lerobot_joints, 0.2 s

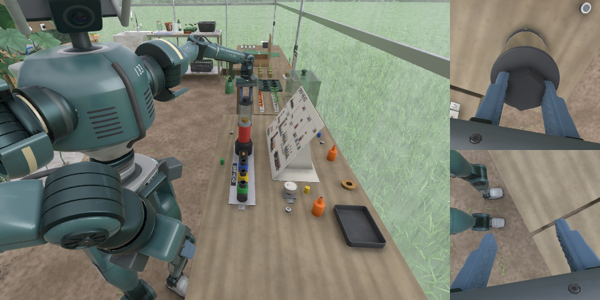R joints 123 59 -121 118 -57 64 -52, 381 -173 303, -6 43 -90, 99 16 1, 66. L joints 82 112 -107 53 -72 72 -119, 77 787 165, 1 0 -100, -84 -54 -1, 36. Torso joints 496. Base. Camera 579 -326 648, -41 72 -56, 87 49 -1
{"right_j1.pos": 122.8, "right_j2.pos": 59.4, "right_j3.pos": -121.2, "right_j4.pos": 118.1, "right_j5.pos": -56.8, "right_j6.pos": 63.6, "right_j7.pos": -52.5, "right_grip.pos": 60, "left_j1.pos": 82.0, "left_j2.pos": 111.6, "left_j3.pos": -107.2, "left_j4.pos": 53.3, "left_j5.pos": -71.6, "left_j6.pos": 72.0, "left_j7.pos": -119.1, "left_grip.pos": 33, "t1.pos": 495.7, "forward.pos": 0.0, "left.pos": 0.0, "turn_left.pos": 0.0}

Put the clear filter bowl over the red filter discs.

{"right_j1.pos": 122.8, "right_j2.pos": 59.5, "right_j3.pos": -121.2, "right_j4.pos": 118.0, "right_j5.pos": -56.7, "right_j6.pos": 63.7, "right_j7.pos": -52.5, "right_grip.pos": 60, "left_j1.pos": 79.3, "left_j2.pos": 114.1, "left_j3.pos": -98.5, "left_j4.pos": 58.0, "left_j5.pos": -75.8, "left_j6.pos": 76.5, "left_j7.pos": -108.1, "left_grip.pos": 25, "t1.pos": 495.3, "forward.pos": -0.1, "left.pos": 0.1, "turn_left.pos": 0.0}
